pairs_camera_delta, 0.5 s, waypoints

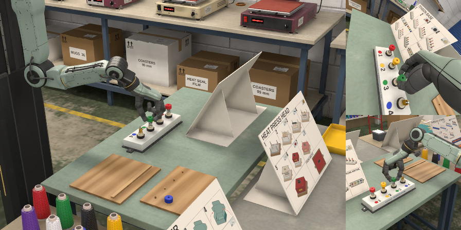R -93 8 2034, 1 90 44, 96 -13 25, 19, tips 19 37 148, 31 75 150, 8 76 150, -13 50 70. Base. Camera 988, -2 -90 -43

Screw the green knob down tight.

position x=+0 y=-1 z=+1 rotation rx=+0.5 ry=+29.3 rz=+13.5 grip=-14 thumb thumb_x=+1 thumb_y=+11 thumb_z=-3 index index_x=-1 index_y=-6 index_z=-2 middle middle_x=+0 middle_y=-6 middle_z=-3 ring ring_x=+0 ring_y=+3 ring_z=-2 | base forward=+0 left=+0 turn_left=+0.0
